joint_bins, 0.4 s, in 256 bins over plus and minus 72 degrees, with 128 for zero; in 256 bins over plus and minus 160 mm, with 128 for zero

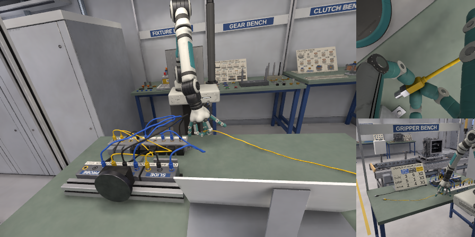R joints -8 16 136 30 28 -16, 419 110 49, 2 24 -97, 100 -6 0, 14, tips 0 -16 132, 100 -32 140, 8 12 132, -9 12 132, -90 -29 145. Torso joints 659. Base. Camera 1152 87 473, -90 -14 -41, -10 99 -11

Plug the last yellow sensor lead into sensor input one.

138 132 122 125 132 121 1 128 128 128 128 128 128 129 127 129 127 127 129 128 128 128 128 128 128 128
